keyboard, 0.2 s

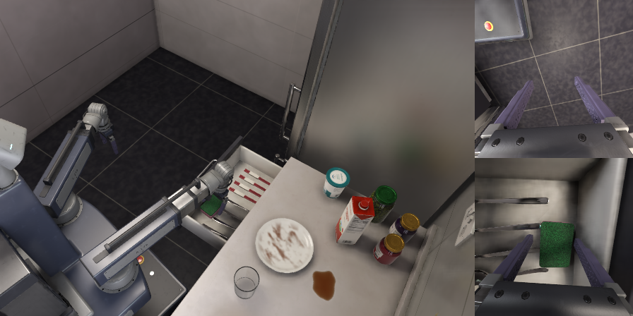R -42 1382 798, -19 98 -7, -76 -11 64, 80. L -535 1387 1108, 0 100 0, -73 0 69, 80. Camera 1422, 4 79 61, 100 -5 0

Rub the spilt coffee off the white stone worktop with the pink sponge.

R> a1 f1 s1 i6 l5
